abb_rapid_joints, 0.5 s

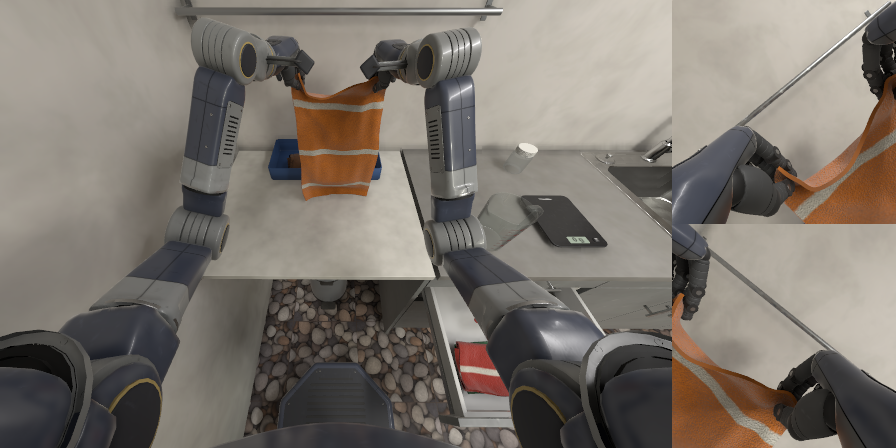R joints 2 68 -14 79 16 -74 5, 701 -94 663, 53 14 -84, 81 20 55, 0, tips 14 44 123, 21 57 126, 4 56 124, -13 51 121, -27 53 109. L joints 8 72 -24 78 21 -73 11, 700 92 668, 53 -13 -84, -81 20 -54, 0, tips 15 -44 123, 22 -55 126, 3 -51 125, -12 -47 122, -27 -49 109. Torso joints 652. Base. Head 0 52. Camera 111 0 884, 61 0 -79, 0 -100 0
T_ROB_R: MoveAbsJ [2.4,68.3,-13.9,78.7,15.5,-74.0,4.6], vmax, fine, tool0;
T_ROB_R: g_MoveTo 0.0;
T_ROB_R: Set_thumb [14.3,43.7,122.7];
T_ROB_R: Set_index [21.4,57.2,125.9];
T_ROB_R: Set_middle [3.7,55.6,124.1];
T_ROB_R: Set_ring [-12.6,50.6,121.4];
T_ROB_R: Set_little [-27.4,52.7,109.3];
T_ROB_L: MoveAbsJ [8.4,71.6,-24.1,78.1,21.4,-72.9,11.2], vmax, fine, tool0;
T_ROB_L: g_MoveTo 0.0;
T_ROB_L: Set_thumb [15.3,-44.2,122.5];
T_ROB_L: Set_index [22.2,-55.0,126.5];
T_ROB_L: Set_middle [3.5,-51.0,124.7];
T_ROB_L: Set_ring [-12.5,-47.1,121.8];
T_ROB_L: Set_little [-27.4,-48.9,109.0];
Set_torso [651.5];
Set_base [0.0,0.0,0.0];
Set_head [0.0,51.9];

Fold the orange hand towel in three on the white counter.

T_ROB_R: MoveAbsJ [3.2,59.5,-14.5,91.5,14.3,-80.0,7.0], vmax, fine, tool0;
T_ROB_R: Set_thumb [18.2,69.3,109.5];
T_ROB_R: Set_index [19.6,39.9,118.5];
T_ROB_R: Set_middle [4.4,49.8,121.1];
T_ROB_R: Set_ring [-12.6,50.5,121.4];
T_ROB_R: Set_little [-27.3,52.6,109.4];
T_ROB_L: MoveAbsJ [10.3,62.9,-25.0,91.1,19.7,-78.9,14.1], vmax, fine, tool0;
T_ROB_L: Set_thumb [18.7,-68.9,109.8];
T_ROB_L: Set_index [19.4,-35.3,118.1];
T_ROB_L: Set_middle [5.1,-43.1,120.5];
T_ROB_L: Set_ring [-12.5,-47.8,121.8];
T_ROB_L: Set_little [-27.3,-49.4,109.0];
Set_base [0.2,0.0,0.0];
